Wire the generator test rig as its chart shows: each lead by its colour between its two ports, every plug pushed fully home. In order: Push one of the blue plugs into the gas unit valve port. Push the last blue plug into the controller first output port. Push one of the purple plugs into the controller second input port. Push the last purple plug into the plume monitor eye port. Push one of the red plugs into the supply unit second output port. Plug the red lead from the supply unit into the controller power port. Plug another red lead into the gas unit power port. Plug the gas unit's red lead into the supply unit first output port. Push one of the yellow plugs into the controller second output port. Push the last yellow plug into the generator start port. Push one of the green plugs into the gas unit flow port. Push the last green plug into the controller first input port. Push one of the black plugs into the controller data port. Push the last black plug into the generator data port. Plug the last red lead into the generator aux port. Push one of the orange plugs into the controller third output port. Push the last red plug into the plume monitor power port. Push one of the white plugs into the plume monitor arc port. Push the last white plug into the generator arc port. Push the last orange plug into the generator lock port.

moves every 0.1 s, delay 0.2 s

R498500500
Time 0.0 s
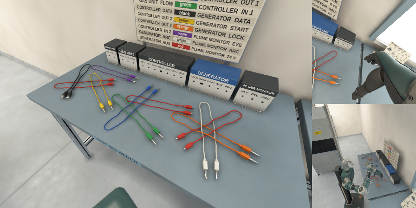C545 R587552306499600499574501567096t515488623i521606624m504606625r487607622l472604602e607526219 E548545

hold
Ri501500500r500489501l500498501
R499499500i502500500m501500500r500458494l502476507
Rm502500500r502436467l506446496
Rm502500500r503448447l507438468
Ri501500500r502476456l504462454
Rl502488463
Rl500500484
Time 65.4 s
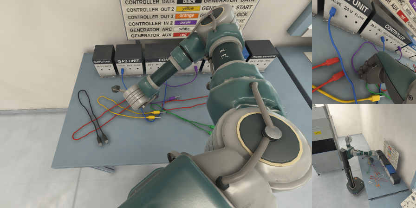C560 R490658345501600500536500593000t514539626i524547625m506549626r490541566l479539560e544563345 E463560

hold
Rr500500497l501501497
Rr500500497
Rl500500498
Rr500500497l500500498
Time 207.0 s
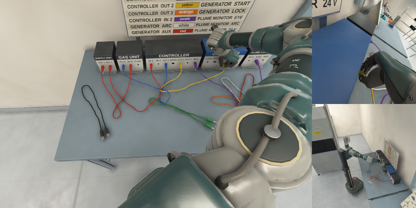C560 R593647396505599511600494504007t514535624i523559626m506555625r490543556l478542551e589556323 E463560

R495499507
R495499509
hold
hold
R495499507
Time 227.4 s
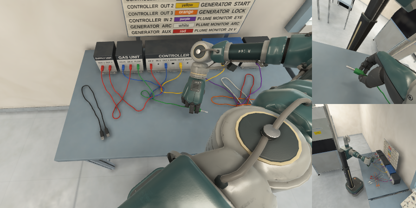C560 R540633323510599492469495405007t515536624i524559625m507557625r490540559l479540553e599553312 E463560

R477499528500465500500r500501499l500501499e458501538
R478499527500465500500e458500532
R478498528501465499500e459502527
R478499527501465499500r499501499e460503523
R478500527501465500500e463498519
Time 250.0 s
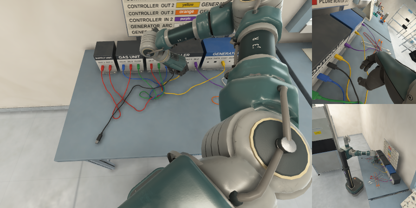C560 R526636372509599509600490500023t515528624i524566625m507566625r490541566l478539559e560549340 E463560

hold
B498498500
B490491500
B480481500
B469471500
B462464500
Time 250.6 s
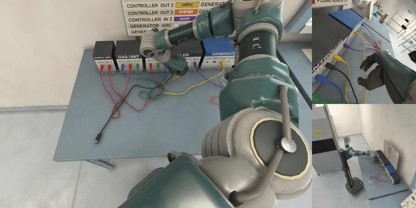C560 R527636371510599508599490500023t515528624i524566625m507566625r490541566l478539559e561549340 E463560

B457459500
B456458500
B457460500
B462465500
B470472500
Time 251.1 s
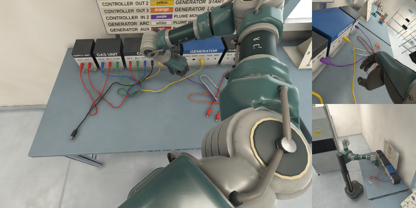C560 R526636371509599508600491500023t515528624i524566625m507566625r490541566l478539559e557549341 E463560

B479480500
B489490500
hold
hold
hold
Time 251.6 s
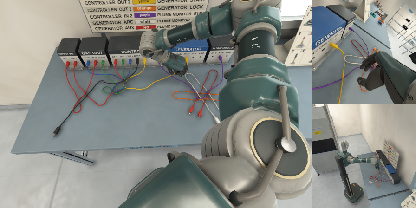C560 R525636371509599508600491500023t515528624i524566625m507566625r490541566l478539559e559549341 E463560

hold
hold
hold
hold
hold
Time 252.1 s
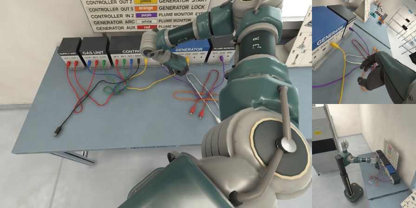C560 R526636371509599508600490500023t515528624i524566625m507566625r490541566l478539559e561549340 E463560

R494499496500497500500
R487499492500492500500
R475499487501484500500
R463499482501478500500
R453500477500472501500
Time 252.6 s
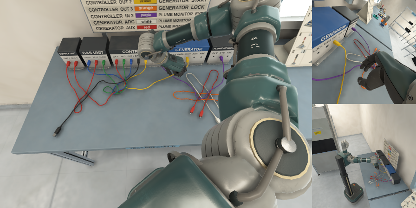C560 R522636369509599509599490509023t515528624i524566625m507566625r490541566l478539559e559549341 E463560

R447500475500468501500
R445499474500466501500e466494507
R445499474500466501500
R445499474500466501500
R445500474500466501500
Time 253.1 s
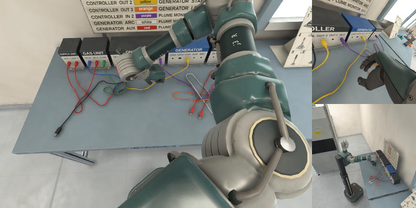C560 R495637358501599512579492561023t515528624i524566625m507566625r490541566l478539559e545549344 E463560

R445499474500466501500
R445499474500466501500
R445499474500466501500
R445499475500466501500e471494496
R445499475500466501500e472493495
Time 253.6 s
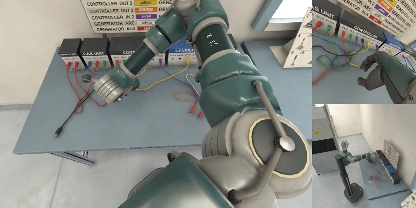C560 R465637344493599510527492596023t515528624i524566625m507566625r490541566l478539559e526548345 E463560

R445499475499466501500e474494494
R445498476499466501500
R445499476499466501500
R444499476499466501500
R444499476499466501500
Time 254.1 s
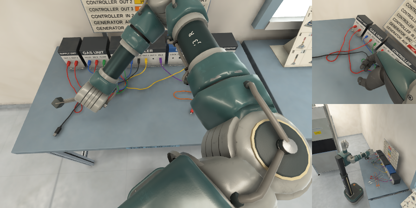C560 R435636331488599502464494593023t515528624i524566625m507566625r490541566l478539559e511543342 E463560

R444498476500466501500e473494489
R444499477500467501500e472500488
R447504478499469500500e477517491
R453512480499472500500e480529492
R464521486499478501500
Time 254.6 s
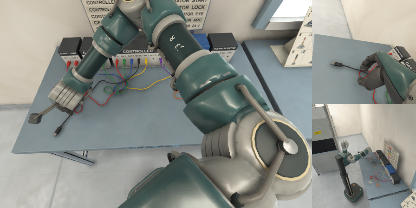C560 R406636317490599494416495554023t515528624i524566625m507566625r490541566l478539559e496542337 E463560

R475526490499485501500
R486522495500493501500e497537497
R495516499500498501500e508537503
R502509502
R501502501
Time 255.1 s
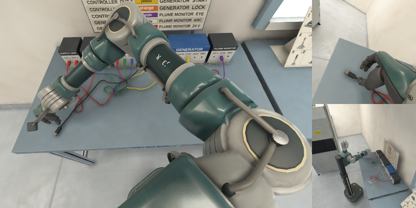C560 R392647311493599490404496526023t515528624i524566625m507566625r490541566l478539559e487556332 E463560

R500500499
hold
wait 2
R499500497500501500500
R498501494500502500500
R497505492500502500500
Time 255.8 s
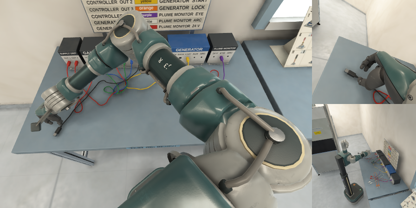C560 R391649311492599489404495527023t515528624i524566625m507566625r490541566l478539559e488561333 E463560

R497510491500502500500
R498516494
R500518497
R500515498
R500509499
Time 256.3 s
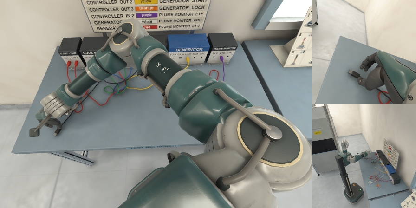C560 R390653309491599490405495530023t515528624i524566625m507566625r490541566l478539559e486566331 E463560

R500505499
R500503499
hold
hold
Rt500504500i500495500m500496500
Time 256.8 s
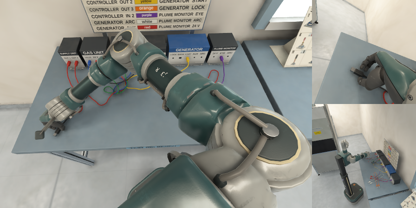C560 R390658308491599490405495530023t515528624i524566625m507566625r490541566l478539559e486569330 E463560

hold
Ri500495500m500496500
Rt500504500i500494500m500496500
Rt500504500i500495500m500496500
Rt500504500i500494500m500496500
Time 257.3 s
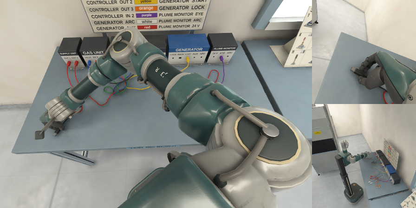C560 R390658308491599489405495530016t515531624i524561626m506562625r490541566l478539559e486569330 E463560

Rt500499500i500499499m500495500
Rt500499500i500500499
Rm500495500
R501501499m500495500
Rt500504499i499499499m500499499
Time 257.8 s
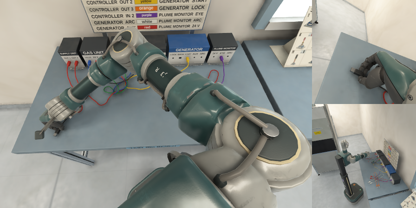C560 R390658308491599490405495530011t515531624i524558625m507556625r490541566l478539559e486569330 E463560

Rt501511497i499496499m499497498r500500498l501500499
Rt501518495i499493498m499495497r500500497l501500497
Rt502518494i499492497m499493496
R500496499r500500497
R500488499i498492497m500492496r500500497l500500498
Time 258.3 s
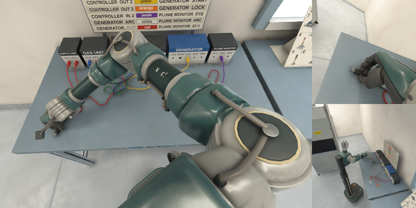C560 R390658308491599490405495530008t515533624i524557625m506555625r490541564l479539558e486569330 E463560

R502472499500502500500l500500498
R505455501501503500500r499500497l500501498
R513443505501507500500l501501498
R525440510500513500500r500500497l500501498
R538448517499520500500
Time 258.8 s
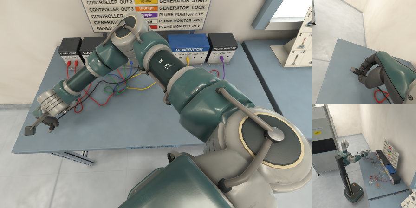C560 R392643309491599491406494533007t516534624i524558625m507555625r490540560l479540554e488562333 E463560

R549464523499526500500r500501498l500500498e538477516
R555480526500529499500
R556493526500531499500
R557499526500532499500r500501499l500501499
R557501527500531499500
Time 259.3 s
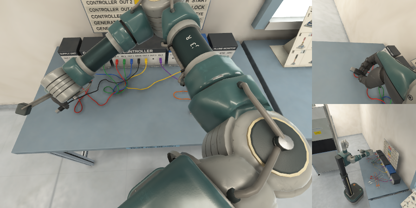C560 R415623321487599495429494570007t516534624i524558625m507555625r490541557l479540552e507548342 E463560

R557501527500531499500
R557501527500532499500r499501499
R557501527500532499500e532501502
R558501527500532499500e535501501
R558501527500532499500e534501499
